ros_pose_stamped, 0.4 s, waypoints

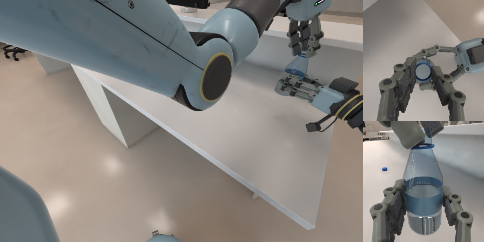R 660 82 130, 42 91 -1, 91 -42 0, 48. L 655 77 210, 37 -36 -86, -68 -73 1, 23. Camera 135 55 343, 54 48 -69, 66 -75 0
right_pose: {position: {x: 0.6597, y: 0.0824, z: 0.1300}, orientation: {x: -0.600, y: -0.384, z: -0.591, w: 0.380}}
right_gripper: {position: 0.0482}
left_pose: {position: {x: 0.6551, y: 0.0773, z: 0.2095}, orientation: {x: 0.896, y: -0.354, z: 0.248, w: 0.101}}
left_gripper: {position: 0.0227}

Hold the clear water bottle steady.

right_pose: {position: {x: 0.6592, y: 0.0819, z: 0.1298}, orientation: {x: -0.599, y: -0.386, z: -0.591, w: 0.377}}
right_gripper: {position: 0.0360}
left_pose: {position: {x: 0.6553, y: 0.0776, z: 0.2099}, orientation: {x: 0.898, y: -0.349, z: 0.250, w: 0.100}}
left_gripper: {position: 0.0520}
